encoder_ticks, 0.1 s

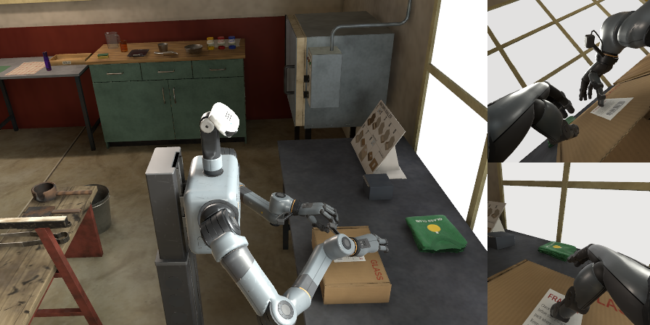R joints 33 46 -55 112 11 -38 84, 589 1 114, 19 55 -81, 95 10 30, 91, tips 19 -2 123, 29 104 124, 6 107 125, -18 107 121. L joints -12 49 -37 131 -50 -29 81, 472 101 135, 67 -25 -70, -66 23 -71, 22, tips 17 -27 124, 25 -66 125, 6 -66 124, -14 -66 121. Torso joints 635. Base. Camera 191 -1305 1210, -3 87 -48, 100 1 -4
2420,2576,1418,3326,2171,1615,3003,91,19,-2,123,29,104,124,6,107,125,-18,107,121,1910,2604,1629,3539,1479,1715,2973,22,17,-27,124,25,-66,125,6,-66,124,-14,-66,121,635,0,0,2048

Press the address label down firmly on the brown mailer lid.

2414,2563,1418,3304,2154,1628,3002,96,14,-8,121,29,106,124,6,107,124,-18,107,121,1914,2604,1628,3537,1484,1714,2972,22,17,-27,123,25,-66,125,6,-66,124,-14,-66,121,634,0,0,2048
